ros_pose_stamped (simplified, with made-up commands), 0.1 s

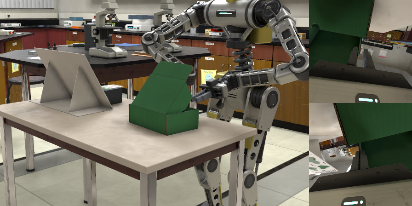R 474 -47 114, 98 3 -22, -3 100 1, 2. L 429 168 117, 97 0 -25, 1 100 5, 18. Base. Camera 1506 1345 454, -58 -78 -22, -80 60 1
right_pose: {position: {x: 0.4740, y: -0.0473, z: 0.1139}, orientation: {x: -0.006, y: 0.780, z: 0.013, w: 0.625}}
right_gripper: {position: 0.0023}
left_pose: {position: {x: 0.4293, y: 0.1683, z: 0.1172}, orientation: {x: 0.018, y: 0.790, z: 0.015, w: 0.612}}
left_gripper: {position: 0.0183}
base: {forward: 0.0000, left: 0.0000, turn_left: 0.000}

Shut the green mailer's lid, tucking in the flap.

right_pose: {position: {x: 0.4741, y: -0.0472, z: 0.1132}, orientation: {x: -0.005, y: 0.781, z: 0.013, w: 0.624}}
right_gripper: {position: 0.0004}
left_pose: {position: {x: 0.4255, y: 0.1785, z: 0.1272}, orientation: {x: 0.090, y: 0.805, z: 0.014, w: 0.587}}
base: {forward: 0.0001, left: 0.0000, turn_left: 0.000}
